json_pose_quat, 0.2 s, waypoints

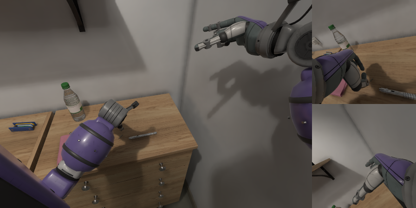R 548 145 466, -11 94 -34, 98 15 11, 72, tips 15 -12 123, 16 105 124, 6 44 75, -10 40 66. L 435 418 76, 20 -4 -98, -23 -97 0, 2, tips 18 -34 105, 19 -58 105, 6 -43 72, -10 -40 64. Camera 131 43 585, 66 39 -64, 51 -86 0
{"right": {"position": [0.548, 0.145, 0.466], "rotation": [0.408, -0.507, -0.641, -0.407], "gripper": 0.072, "thumb": [0.015, -0.012, 0.123], "index": [0.016, 0.105, 0.124], "middle": [0.006, 0.044, 0.075], "ring": [-0.010, 0.040, 0.066]}, "left": {"position": [0.435, 0.418, 0.076], "rotation": [0.010, 0.988, -0.115, 0.101], "gripper": 0.002, "thumb": [0.018, -0.034, 0.105], "index": [0.019, -0.058, 0.105], "middle": [0.006, -0.043, 0.072], "ring": [-0.010, -0.040, 0.064]}}

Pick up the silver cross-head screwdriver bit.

{"right": {"position": [0.548, 0.145, 0.467], "rotation": [0.408, -0.507, -0.641, -0.408], "index": [0.016, 0.106, 0.124]}, "left": {"position": [0.425, 0.418, 0.049], "rotation": [0.008, 0.989, -0.119, 0.083], "gripper": 0.007, "thumb": [0.017, -0.031, 0.107], "index": [0.017, -0.062, 0.108], "middle": [0.006, -0.043, 0.075], "ring": [-0.010, -0.040, 0.067]}}
